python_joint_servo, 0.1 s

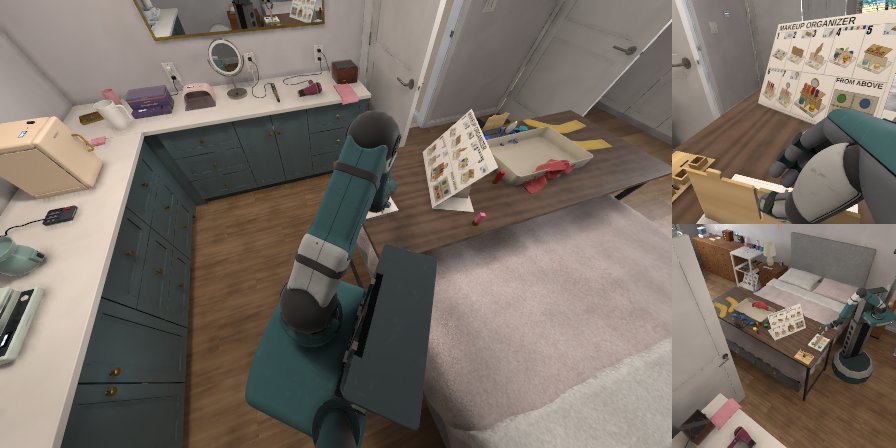R joints 97 47 116 -42 59, 23 -613 943, 45 -59 -67, -77 -64 5, 17, tips 15 31 125, 21 63 125, 5 63 125. Torso joints 707. Base. Head -70 55. Camera -36 105 1648, 20 -54 -82, -94 -34 0
arm.servo_j([1.691, 0.817, 2.021, -0.731, 1.030])
arm.gripper.move(0.017)
arm.move_thumb(0.015, 0.031, 0.125)
arm.move_index(0.021, 0.063, 0.125)
arm.move_middle(0.005, 0.063, 0.125)
torso.move(0.707)
base.move(0.000, 0.000, 0.000)
head.move(-1.221, 0.958)

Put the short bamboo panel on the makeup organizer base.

arm.servo_j([1.655, 0.709, 2.054, -0.626, 1.028])
arm.gripper.move(0.021)
arm.move_thumb(0.015, 0.029, 0.125)
arm.move_index(0.022, 0.065, 0.125)
arm.move_middle(0.005, 0.065, 0.125)
head.move(-1.220, 0.959)
